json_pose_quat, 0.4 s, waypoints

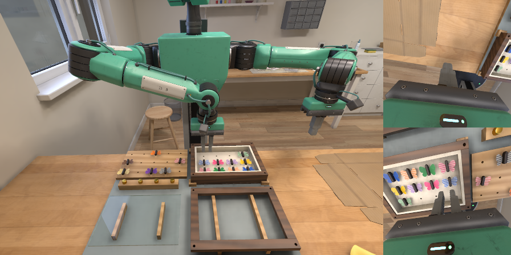R 490 39 99, 0 0 -100, 0 -100 0, 14. L 488 412 164, 1 0 -100, 1 -100 0, 0. Base. Camera 1024 -4 528, -85 -2 -53, 0 100 -3
{"right": {"position": [0.490, 0.039, 0.099], "rotation": [0.002, -1.000, 0.000, 0.000], "gripper": 0.014}, "left": {"position": [0.488, 0.412, 0.164], "rotation": [0.001, 1.000, 0.007, 0.003], "gripper": 0.000}, "base": [0.000, 0.000, 0.000]}

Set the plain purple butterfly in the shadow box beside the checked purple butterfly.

{"right": {"position": [0.525, -0.108, 0.097], "rotation": [0.000, -1.000, 0.001, 0.001]}, "left": {"rotation": [0.001, 1.000, 0.007, 0.002]}}
